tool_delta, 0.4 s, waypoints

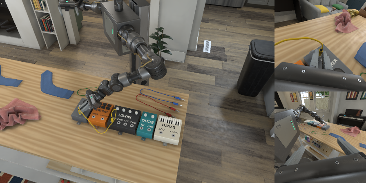R -512 741 1557, 37 30 -88, -88 -20 -43, 110. L -329 981 805, -75 57 -34, -41 0 91, 12. Base. Camera 1058, 0 71 70, 100 0 0

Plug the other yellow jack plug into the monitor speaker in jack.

R500500500 L499500499500500500516 B500500500
